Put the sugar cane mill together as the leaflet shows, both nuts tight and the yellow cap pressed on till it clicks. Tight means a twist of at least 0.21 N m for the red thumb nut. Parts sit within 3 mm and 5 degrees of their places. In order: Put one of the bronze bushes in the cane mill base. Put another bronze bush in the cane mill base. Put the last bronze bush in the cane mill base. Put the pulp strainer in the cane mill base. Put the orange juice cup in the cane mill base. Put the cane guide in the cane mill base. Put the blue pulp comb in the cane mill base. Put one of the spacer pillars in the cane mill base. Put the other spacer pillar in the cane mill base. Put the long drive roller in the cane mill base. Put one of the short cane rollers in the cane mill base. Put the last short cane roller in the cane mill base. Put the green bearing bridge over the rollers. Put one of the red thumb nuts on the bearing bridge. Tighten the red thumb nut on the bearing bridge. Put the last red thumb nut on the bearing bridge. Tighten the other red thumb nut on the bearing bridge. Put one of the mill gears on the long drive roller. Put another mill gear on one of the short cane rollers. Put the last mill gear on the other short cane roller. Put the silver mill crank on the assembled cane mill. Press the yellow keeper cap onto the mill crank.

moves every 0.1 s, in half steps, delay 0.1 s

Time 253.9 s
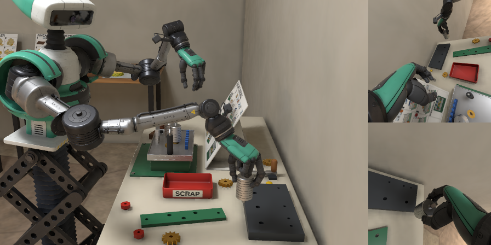C519 R537629500501600500589500455037t515520624i524574625m506571625r490542556l478542551e431589501 L505589611500600500430500571033t515477625i523429625m506429625r490460566l479461560e463593690

B490540449
B492531462
B495519477
hold
hold
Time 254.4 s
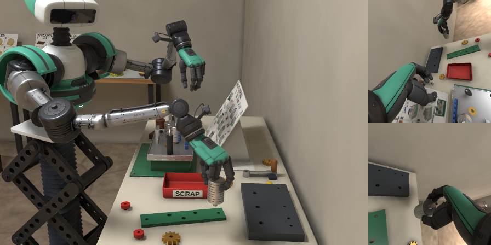C519 R519629496501600500581500442037t515520624i524574625m506571625r490542556l478542551e413589513 L504589611500600500442500581033t515477625i523429625m506429625r490460566l479461560e475593694

hold
hold
hold
L498498506
hold
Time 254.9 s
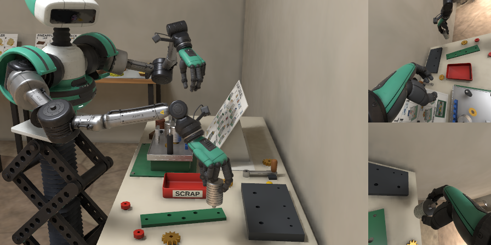C519 R519629495500600500581500441037t515520624i524574625m506571625r490542556l478542551e413589513 L505589610500600500442500582033t515477625i523429625m506429625r490460566l479461560e475593694

hold
hold
hold
R497446503
R492406506
